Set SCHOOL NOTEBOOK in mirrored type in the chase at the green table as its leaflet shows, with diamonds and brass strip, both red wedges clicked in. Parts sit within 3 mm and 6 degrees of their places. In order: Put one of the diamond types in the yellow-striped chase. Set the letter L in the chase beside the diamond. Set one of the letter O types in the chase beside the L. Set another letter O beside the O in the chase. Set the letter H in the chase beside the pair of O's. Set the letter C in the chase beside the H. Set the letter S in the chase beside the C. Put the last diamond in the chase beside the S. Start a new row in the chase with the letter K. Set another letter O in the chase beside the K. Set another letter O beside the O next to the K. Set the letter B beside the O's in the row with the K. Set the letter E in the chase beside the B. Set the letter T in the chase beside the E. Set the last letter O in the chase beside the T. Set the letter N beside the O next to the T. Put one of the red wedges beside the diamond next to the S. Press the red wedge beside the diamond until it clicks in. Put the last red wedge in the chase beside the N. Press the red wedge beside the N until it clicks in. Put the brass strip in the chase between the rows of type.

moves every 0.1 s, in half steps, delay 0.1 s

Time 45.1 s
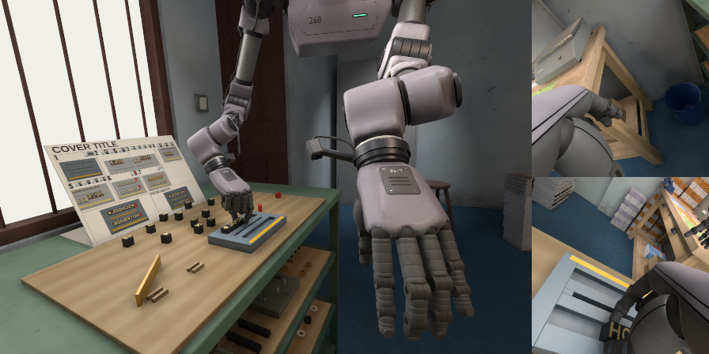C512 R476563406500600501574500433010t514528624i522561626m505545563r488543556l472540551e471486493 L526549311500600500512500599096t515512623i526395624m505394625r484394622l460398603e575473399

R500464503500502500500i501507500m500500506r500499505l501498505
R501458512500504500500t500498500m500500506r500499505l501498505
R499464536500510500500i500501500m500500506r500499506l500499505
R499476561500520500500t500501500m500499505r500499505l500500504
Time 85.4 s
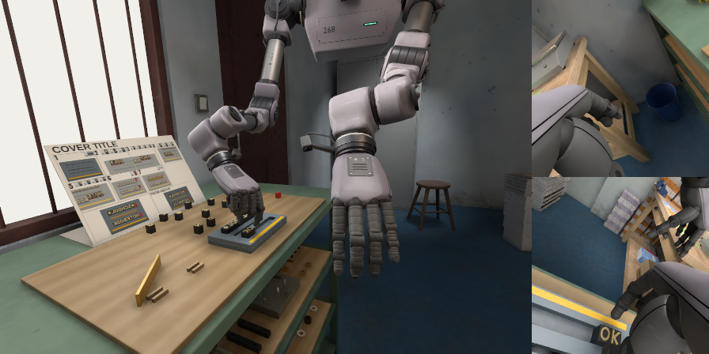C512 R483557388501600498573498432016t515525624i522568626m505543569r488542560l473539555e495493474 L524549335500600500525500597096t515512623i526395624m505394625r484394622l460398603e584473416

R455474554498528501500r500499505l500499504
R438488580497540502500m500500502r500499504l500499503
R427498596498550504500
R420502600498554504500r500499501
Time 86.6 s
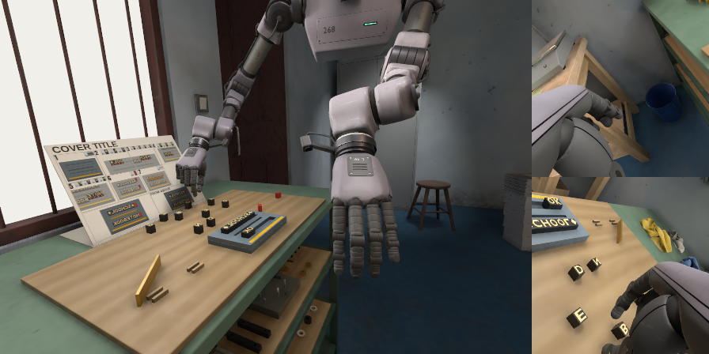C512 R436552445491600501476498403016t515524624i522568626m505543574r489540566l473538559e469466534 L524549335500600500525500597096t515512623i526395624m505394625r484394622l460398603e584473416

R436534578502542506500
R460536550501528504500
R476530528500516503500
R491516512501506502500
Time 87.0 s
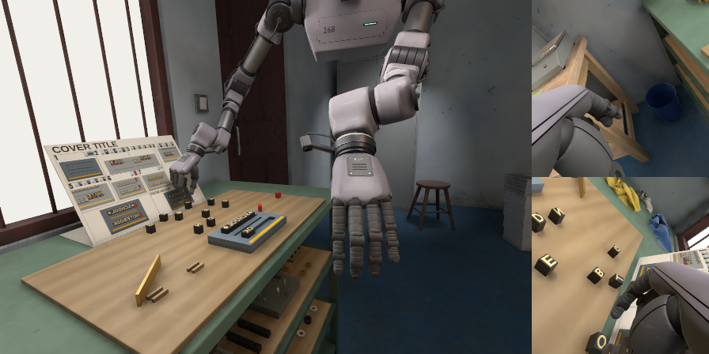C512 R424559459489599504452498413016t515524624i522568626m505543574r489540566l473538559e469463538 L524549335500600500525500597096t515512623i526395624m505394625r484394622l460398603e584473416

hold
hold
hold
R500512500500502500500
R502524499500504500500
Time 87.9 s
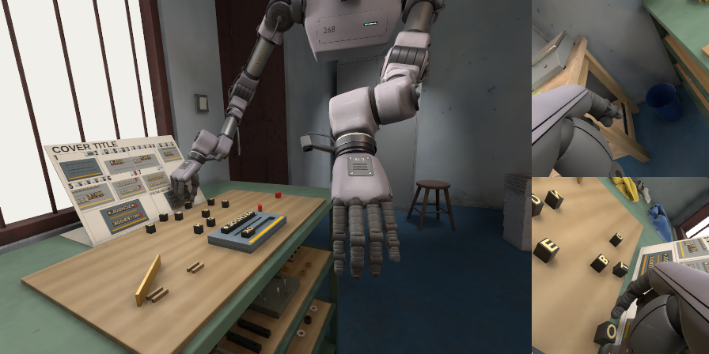C512 R424565460488599505448498414016t515524624i522568626m505543574r489540566l473538559e474469535 L524549335500600500525500597096t515512623i526395624m505394625r484394622l460398603e584473416

Rt500504500i499495500
Rt500504500i499495500
Ri499495500
Rt500501500i500500499
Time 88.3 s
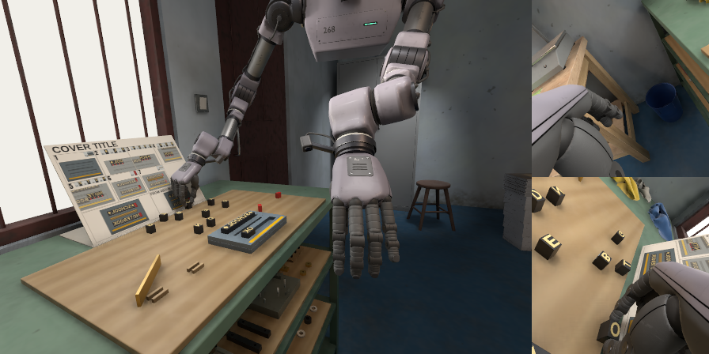C512 R424566460488599505448498414008t515530624i522562626m505543574r489540566l473538559e475470535 L524549335500600500525500597096t515512623i526395624m505394625r484394622l460398603e584473416

Rt501504499i500495498
Rt501509497i499490496m500500497r500500497l500500498
Rt501512496i499486495
R500498500i499487496m500500497r500500497l500500497
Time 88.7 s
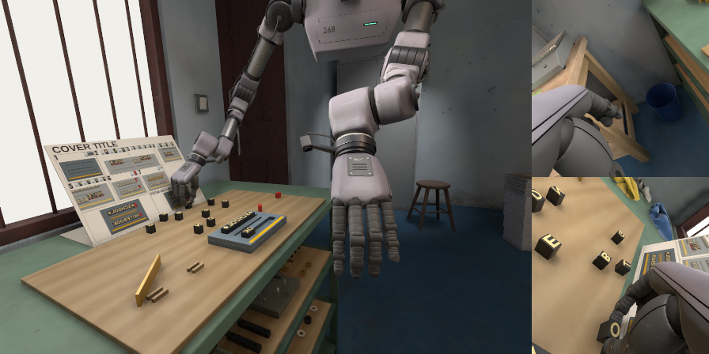C512 R424566460488599505448498414007t515531624i522561625m505544573r489540565l473538559e475470535 L524549335500600500525500597096t515512623i526395624m505394625r484394622l460398603e584473416

R500486500m500500497r500500497
R500468500t503511497m500500497l500500498
R500452497500498500500m500500497r500500497l500500498
R507444490500494500500
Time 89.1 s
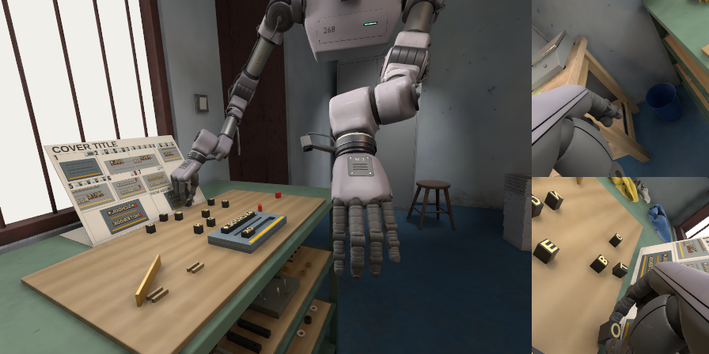C512 R424563460488599505448498414006t513531624i522560625m505544569r489540561l473538556e472467536 L524549335500600500525500597096t515512623i526395624m505394625r484394622l460398603e584473416

R525452471500482500500t503512497m500500497r500501497l500501498
R545466451500470500500
R564484432499458498500m500500497r500501498l500501498
R576494418500450500500
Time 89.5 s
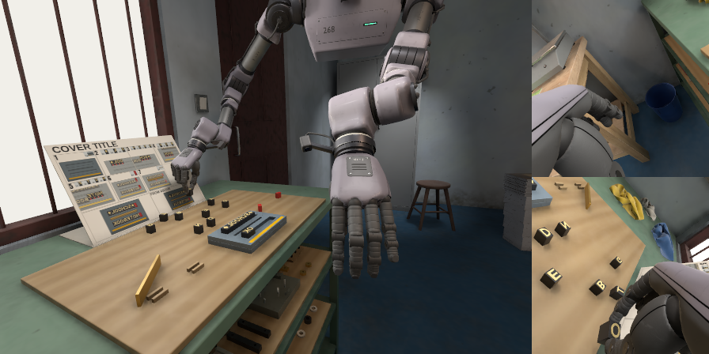C512 R429553454488599503460498408006t514531624i522560625m505544566r488541558l473539553e467461539 L524549335500600500525500597096t515512623i526395624m505394625r484394622l460398603e584473416

R581498411500446500500m500501498r500501499l500501498
R584500406500442500500
R583498407500442500500
R584498406502442499500r500501499
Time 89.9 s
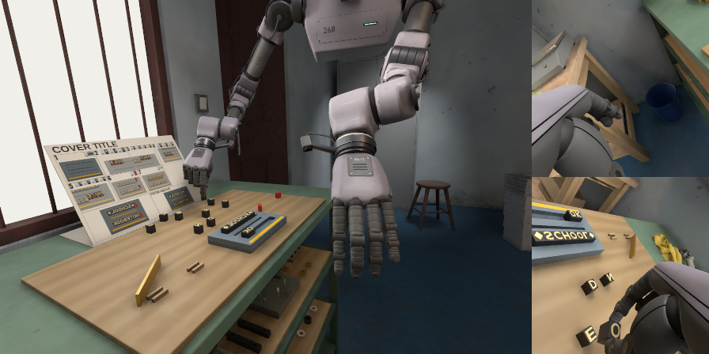C512 R446552435487599498498498400006t514531624i522560625m505544563r488542557l472540551e475473531 L524549335500600500525500597096t515512623i526395624m505394625r484394622l460398603e584473416

R583498404502442499500
R582500406500442500500
R580502410500444500500
R578504411502444499500
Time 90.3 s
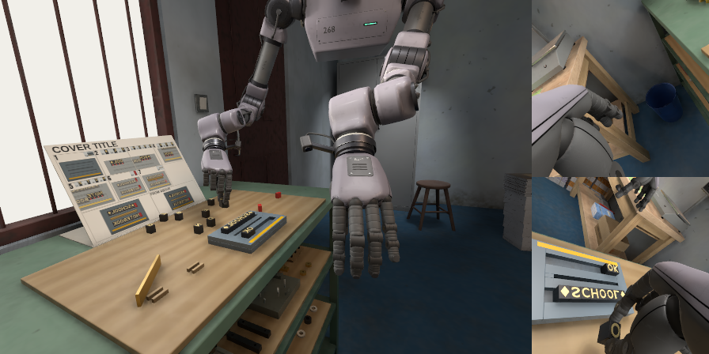C512 R465552414489599493541498409006t514531624i522560625m505545563r488543556l472540551e485487513 L524549335500600500525500597096t515512623i526395624m505394625r484394622l460398603e584473416

R575512413502448499500
R564518426502456499500
R545520451500468500500
R523516475500484500500
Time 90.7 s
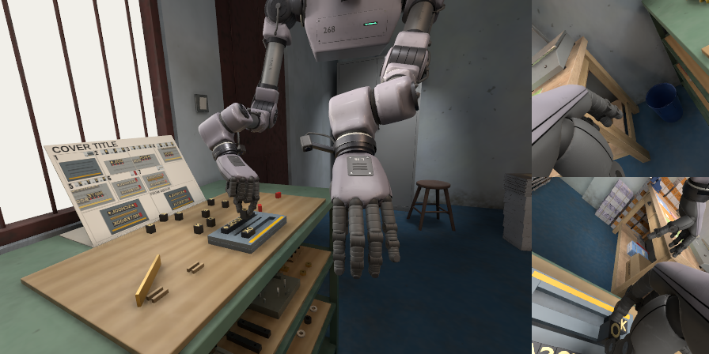C512 R482555396493599490573498431006t514531624i522560625m505545563r488543556l472540551e496495488 L524549335500600500525500597096t515512623i526395624m505394625r484394622l460398603e584473416

R507510492500494500500
R502504499500498500500
R500500500
Rt504512497
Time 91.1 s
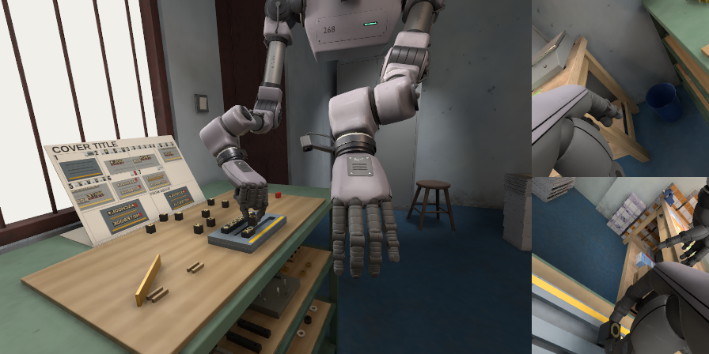C512 R485557392494599489578498437006t514531624i522560625m505545563r488543556l472540551e498495483 L524549335500600500525500597096t515512623i526395624m505394625r484394622l460398603e584473416

hold
R502504499500506500500
R503508498500514500500
R504510499
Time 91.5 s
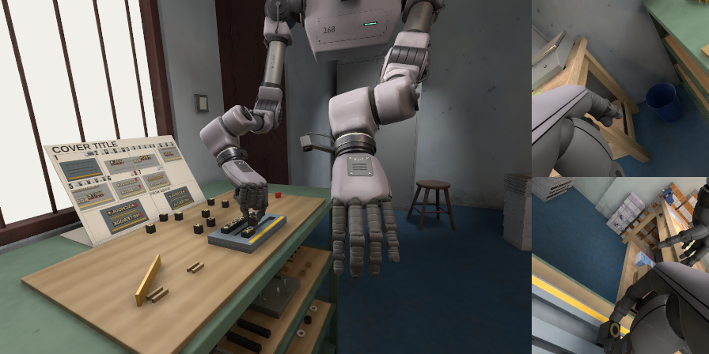C512 R485557392494599489577498436006t515531624i522560625m505545563r488543556l472540551e499495483 L524549335500600500525500597096t515512623i526395624m505394625r484394622l460398603e584473416

R501510502500504500500
R500510500
R500512500
R499510498
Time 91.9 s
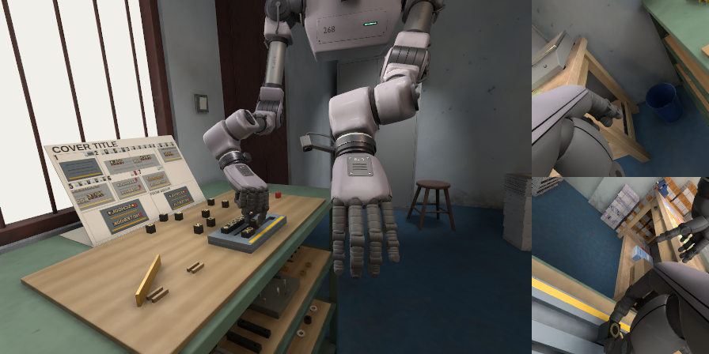C512 R486560392493599490574498432006t515531624i522560625m505545563r488543556l472540551e500495483 L524549335500600500525500597096t515512623i526395624m505394625r484394622l460398603e584473416

R499510498
R498510497
R498510497
hold
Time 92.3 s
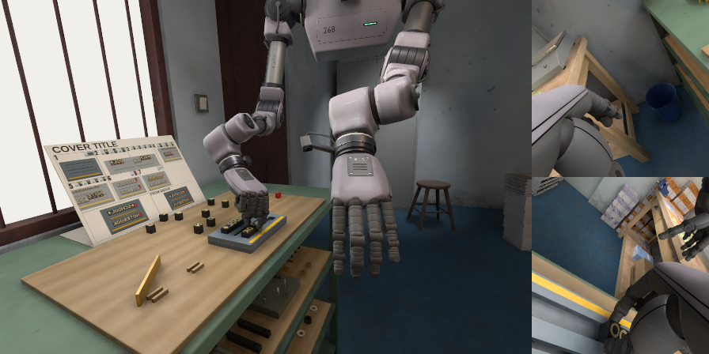C512 R486562392493599489574498432006t515531624i522560625m505545563r488543556l472540551e500495482 L524549335500600500525500597096t515512623i526395624m505394625r484394622l460398603e584473416

hold
hold
R499502498t501507498i499493498
Rt500501500i500499500
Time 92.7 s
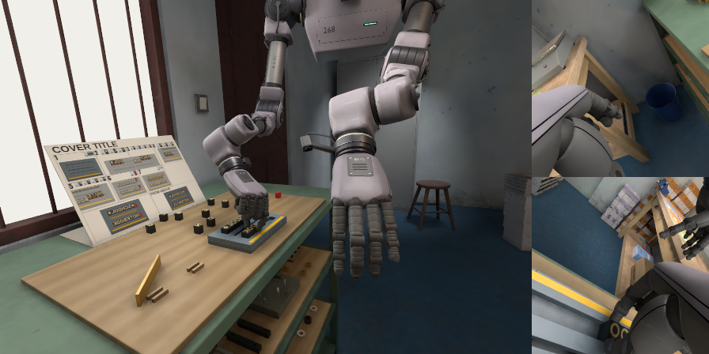C512 R485563391493599489574498432006t515531624i522560626m505545563r488543556l472540551e500495482 L524549335500600500525500597096t515512623i526395624m505394625r484394622l460398603e584473416

Rt500499500i500501500
hold
Rt500499500i500501500
R500498500i500501500
R500488500t500496500i500505500
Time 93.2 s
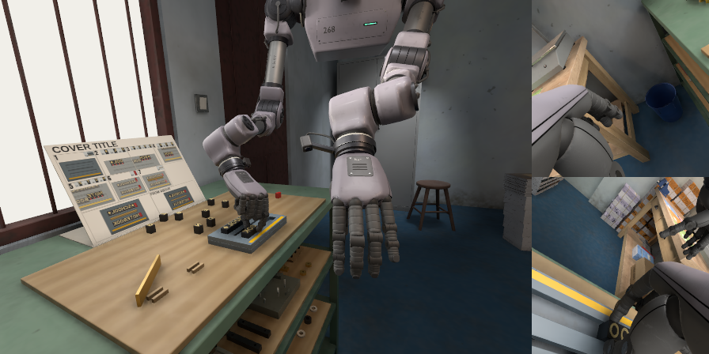C512 R485563391493599489574498432009t515529624i522562626m505545563r488543556l472540551e500495481 L524549335500600500525500597096t515512623i526395624m505394625r484394622l460398603e584473416

R498476501t501495500i501507500m500499505r500498504l500499504
R497464502t500496500m500500506r500499505
R492458506t500499500i500503500m500500506r500499505l500499505
R470462520502498499500m500500506r500499506l500499504
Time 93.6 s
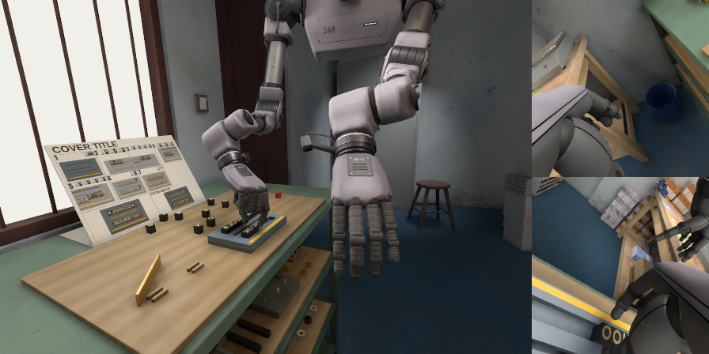C512 R485558391493599489574498432017t515524624i522568626m505544567r488541559l473539554e500495483 L524549335500600500525500597096t515512623i526395624m505394625r484394622l460398603e584473416

R447476535503498498500m500499505r500499505l500499504
R422488549505498496500r500499504
R409496559505498496500
R400500566505496496500
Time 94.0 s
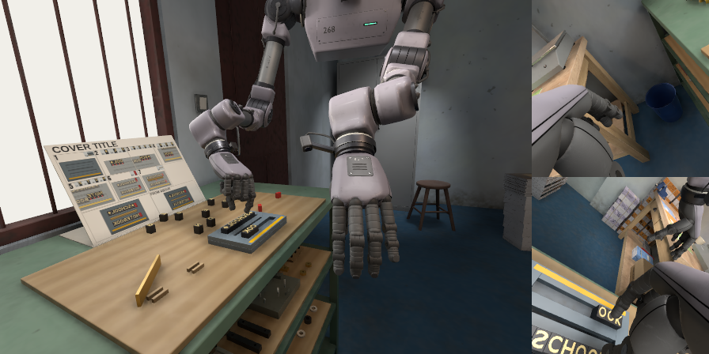C512 R474552398494599491574498433016t515525624i522569626m505543574r489540565l473538559e488492490 L524549335500600500525500597096t515512623i526395624m505394625r484394622l460398603e584473416

R400500566505496496500
R400500563505498496500
R402500562505498496500
R401504565505496496500
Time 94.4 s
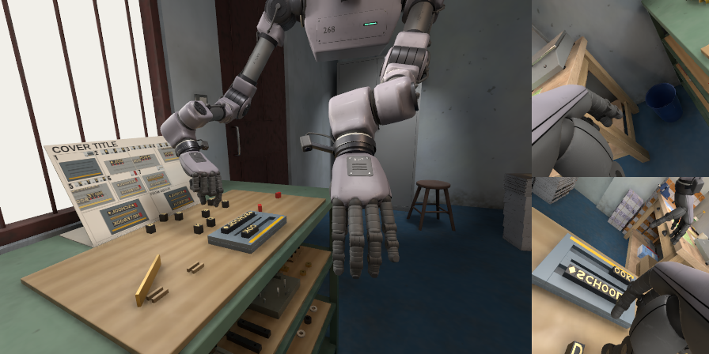C512 R452552413497600495576499435016t515525624i522569626m505543574r489540566l473538559e467481498 L524549335500600500525500597096t515512623i526395624m505394625r484394622l460398603e584473416

R403508564505496496500
R412520556506498498500
R423532551504498499500
R453534533
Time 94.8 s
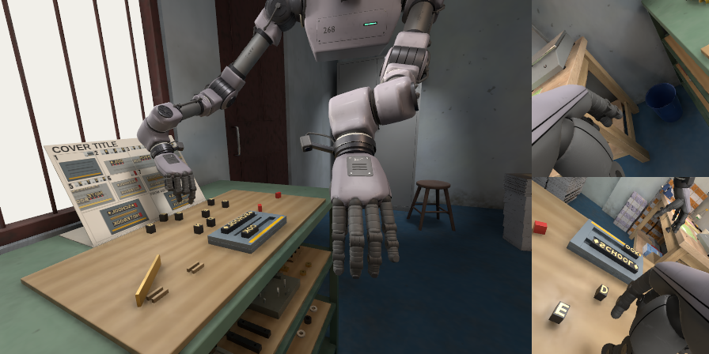C512 R431554426500600498577499436016t515525624i522569626m505543574r489540566l473538559e456473497 L524549335500600500525500597096t515512623i526395624m505394625r484394622l460398603e584473416

R476526515503500500500
R491514504503500500500
R498504501
hold
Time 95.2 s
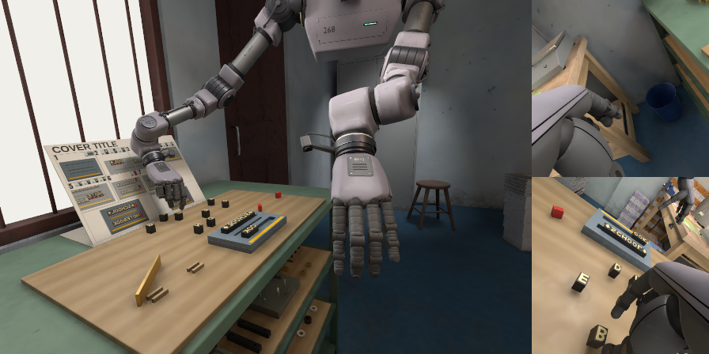C512 R424560431500600500578499437016t515525624i522569626m505543574r489540566l473538559e455473491 L524549335500600500525500597096t515512623i526395624m505394625r484394622l460398603e584473416

hold
hold
hold
R504512502
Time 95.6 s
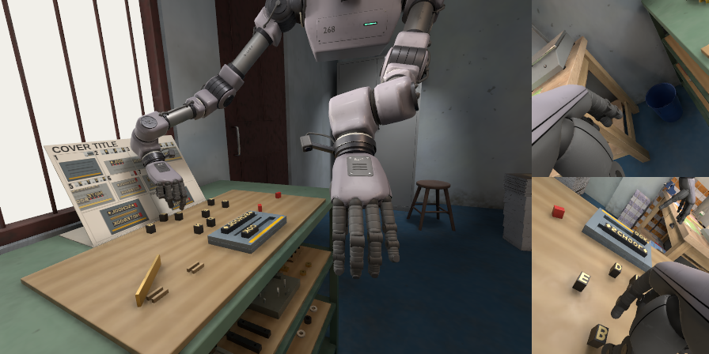C512 R424560431500600500578500437016t515525624i522569626m505543574r489540566l473538559e455473491 L524549335500600500525500597096t515512623i526395624m505394625r484394622l460398603e584473416

R505524504
R505526504
R501522502t500502500i500498500
R500516500t500505500i499495500
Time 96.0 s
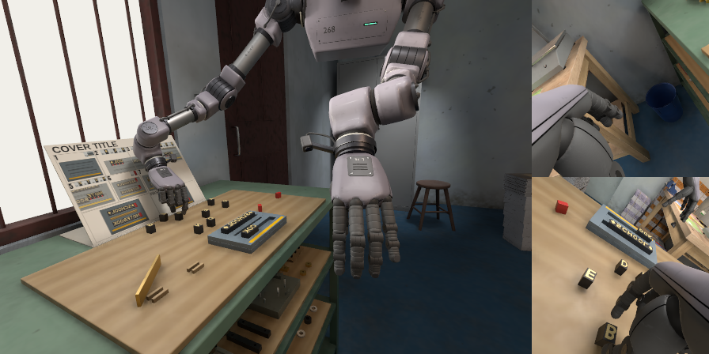C512 R425564432500600500578500437016t515525624i522569626m505543574r489540566l473538559e457474488 L524549335500600500525500597096t515512623i526395624m505394625r484394622l460398603e584473416

R499510498t500505500i500495500
Rt500505500i500494500
Rt500504500i500494500
R501500502t500504500i500494500
